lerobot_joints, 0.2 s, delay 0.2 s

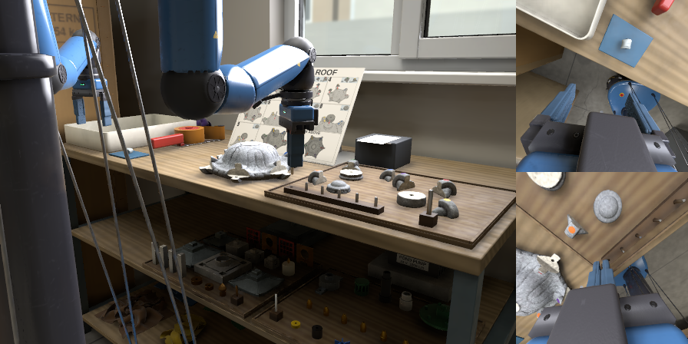R joints 8 -10 115 0 -105 42, 368 -256 77, 0 1 -100, -77 -64 0, 5. L joints 29 10 101 0 -111 -29, 438 414 121, 0 0 -100, 0 -100 0, 94. Torso joints 734. Base. Camera -498 -594 296, 87 43 -25, 44 -90 -1
{"right_j1.pos": 8.2, "right_j2.pos": -9.7, "right_j3.pos": 114.6, "right_j4.pos": 0.3, "right_j5.pos": -105.0, "right_j6.pos": 42.0, "right_grip.pos": 5, "left_j1.pos": 29.0, "left_j2.pos": 9.9, "left_j3.pos": 100.7, "left_j4.pos": 0.0, "left_j5.pos": -110.5, "left_j6.pos": -28.9, "left_grip.pos": 100, "t1.pos": 733.8, "forward.pos": 0.0, "left.pos": 0.0, "turn_left.pos": 0.0}

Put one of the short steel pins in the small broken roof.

{"right_j1.pos": 2.9, "right_j2.pos": 3.3, "right_j3.pos": 103.4, "right_j4.pos": 0.4, "right_j5.pos": -106.7, "right_j6.pos": 47.3, "right_grip.pos": 0, "left_j1.pos": 29.0, "left_j2.pos": 9.9, "left_j3.pos": 100.8, "left_j4.pos": 0.1, "left_j5.pos": -110.6, "left_j6.pos": -28.9, "left_grip.pos": 100, "t1.pos": 733.8, "forward.pos": 0.1, "left.pos": 0.2, "turn_left.pos": 0.0}
